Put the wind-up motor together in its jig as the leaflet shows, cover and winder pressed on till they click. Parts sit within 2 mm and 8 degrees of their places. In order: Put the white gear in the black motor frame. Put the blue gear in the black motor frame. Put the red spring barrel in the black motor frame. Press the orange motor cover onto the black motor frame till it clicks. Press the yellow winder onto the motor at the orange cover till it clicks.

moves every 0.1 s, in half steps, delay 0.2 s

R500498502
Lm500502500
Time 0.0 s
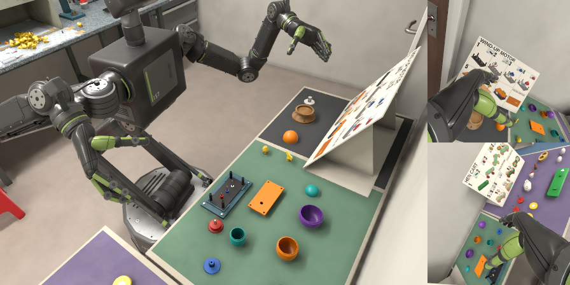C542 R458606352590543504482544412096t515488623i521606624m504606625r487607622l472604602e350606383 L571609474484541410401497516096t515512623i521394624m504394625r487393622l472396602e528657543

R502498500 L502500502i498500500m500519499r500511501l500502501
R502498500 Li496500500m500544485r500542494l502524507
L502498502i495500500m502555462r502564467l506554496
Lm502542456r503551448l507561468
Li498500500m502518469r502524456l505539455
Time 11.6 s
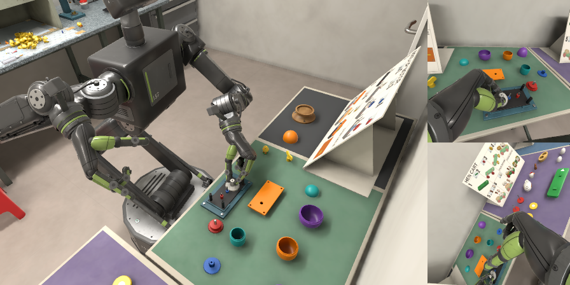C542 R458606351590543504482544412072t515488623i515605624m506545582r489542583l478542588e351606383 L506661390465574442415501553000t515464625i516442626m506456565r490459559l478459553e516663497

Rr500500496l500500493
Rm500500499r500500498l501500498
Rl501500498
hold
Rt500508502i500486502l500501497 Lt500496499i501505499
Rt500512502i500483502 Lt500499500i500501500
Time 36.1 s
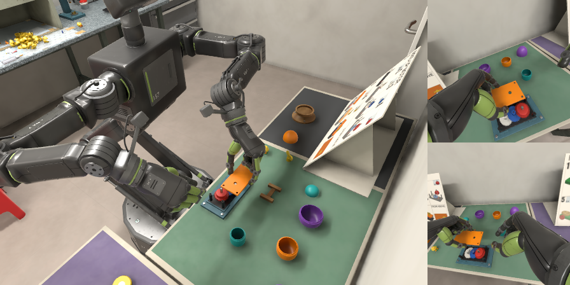C542 R485632360549573549569502427005t515532624i516561626m506543574r490540566l478539559e371613365 L509649382477593470420500560031t515485624i515422625m507456564r490459557l479459552e527608485

L492516503r500499499
L496502502
L498498502
hold
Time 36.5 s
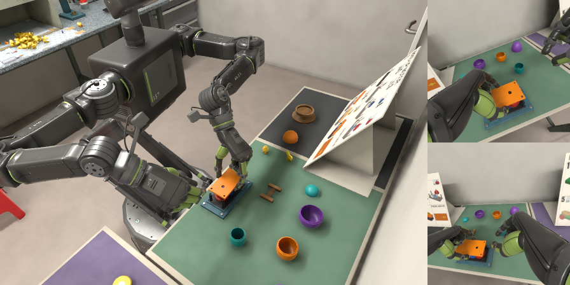C542 R485632360549573549569502427005t515532624i516561626m506543574r490540566l478539559e371613365 L503653383477593470420500560032t515485624i515422625m507455563r490458556l478459551e526609483

hold
L498500506
L493502507
L495502508
L498504506500498500500
L498506504
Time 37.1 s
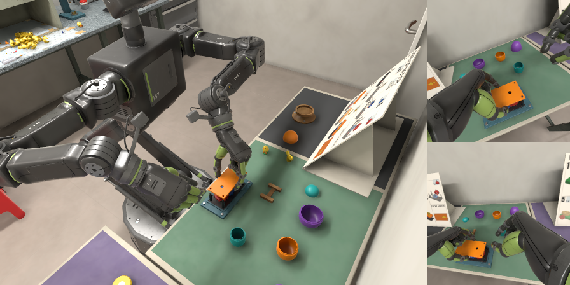C542 R485632360549573549569502427005t515532624i516561626m506543574r490540566l478539559e371613365 L503653383477593470420500560032t515485624i515422625m507455563r490458556l478459551e526609483

L498508502
L500508502
L500506502
L500506504
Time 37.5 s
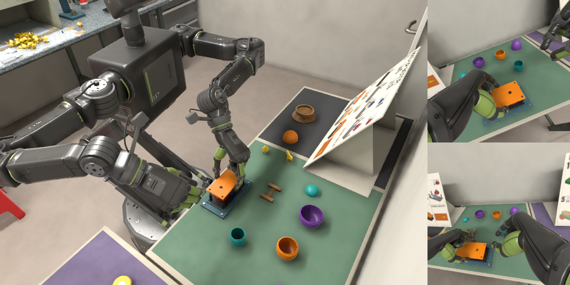C542 R485632360549573549569502427005t515532624i516561626m506543574r490540566l478539559e371613365 L502655384477593470420500560032t515485624i515422625m507455563r490458556l478459551e526611483

L500508504
L500506502
L500504502
L500504502
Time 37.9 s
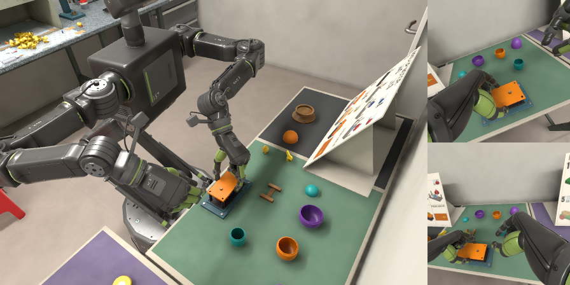C542 R485632360549573549569502427005t515532624i516561626m506543574r490540566l478539559e371613365 L502657384477593470420500560032t515485624i515422625m507455563r490458556l478459551e526612483

L500504502
L500504502
L500504502
hold
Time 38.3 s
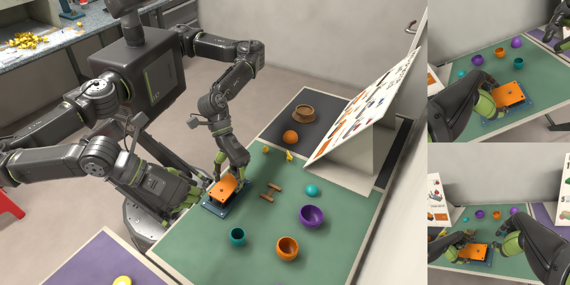C542 R485632360549573549569502427005t515532624i516561626m506543574r490540566l478539559e371613365 L502658384477593470420500560032t515485624i515422625m507455563r490458556l478459551e526612483

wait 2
Lt501492499i501507499
Lt500501500i500501500
L500500502t500502500i500498500
Lt500504500i500496500
Li500496500
L500496502
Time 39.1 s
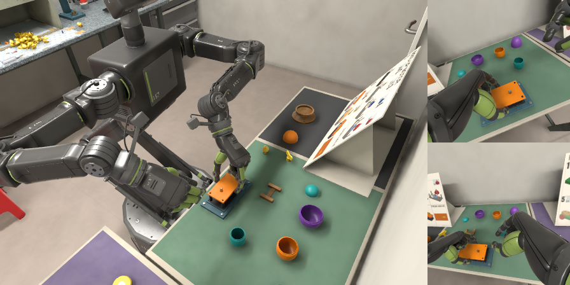C542 R485632360549573549569502427005t515532624i516561626m506543574r490540566l478539559e371613365 L502659384477593470420500560036t515488624i515420625m507455563r490458556l478459551e526613483

L498476504m500501504r500502503l500501503
L500458506500498500500i500499500m500500506r500502506
L513452517498486500500m500500506r500500505l501503504e501468506
L526456530494472500500m500500506r500500503l501501504
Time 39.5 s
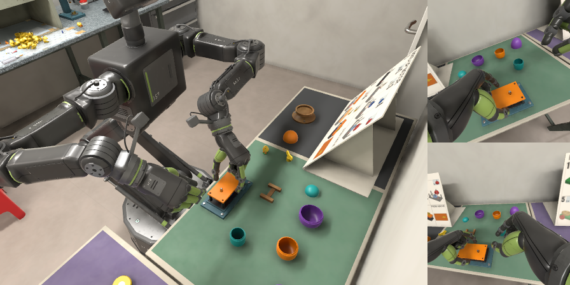C542 R485632360549573549569502427005t515532624i516561626m506543574r490540566l478539559e371613365 L502655384478593470419500559039t515490624i515417625m507456567r490460559l478459553e526611484

L537472541494466500500m500501505r500500502l500501504
L542488548494466501500r500500502
L546498550494464501500m500500502r500500502l500500502
L544504552494464500500r500500502l501500502e516498527
